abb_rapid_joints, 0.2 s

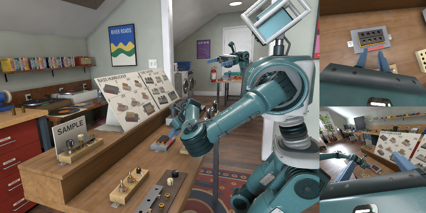R joints 14 50 45 144 -72 74 -3, 314 -231 414, 64 75 -13, 76 -63 13, 110. L joints 56 35 -73 118 -146 76 54, 477 57 72, 56 -24 -79, -40 -92 0, 30. Torso joints 387. Base. Camera 127 990 458, 40 -89 -23, -92 -40 -5
T_ROB_R: MoveAbsJ [14.2,49.8,45.2,143.8,-72.0,74.5,-3.0], vmax, fine, tool0;
T_ROB_R: g_MoveTo 110.0;
T_ROB_L: MoveAbsJ [56.4,35.2,-73.4,117.7,-146.0,76.1,54.4], vmax, fine, tool0;
T_ROB_L: g_MoveTo 30.0;
Set_torso [387.0];
Set_base [0.0,0.0,0.0];

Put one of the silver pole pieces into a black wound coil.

T_ROB_L: MoveAbsJ [56.5,40.9,-73.5,122.0,-140.3,70.1,45.3], vmax, fine, tool0;
T_ROB_L: g_MoveTo 15.5;
Set_base [-0.1,-0.1,0.0];
